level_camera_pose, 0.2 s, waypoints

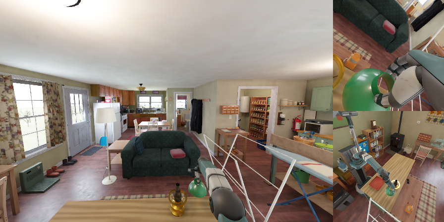R 235 611 789, -1 100 0, 13 0 99, 46, tips 15 16 124, 21 77 125, 4 77 125. Camera 851, 0 10 99, 100 0 0
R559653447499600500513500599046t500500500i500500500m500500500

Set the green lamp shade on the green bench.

R563679447500600500514500599031t502519496i499486498m500493499
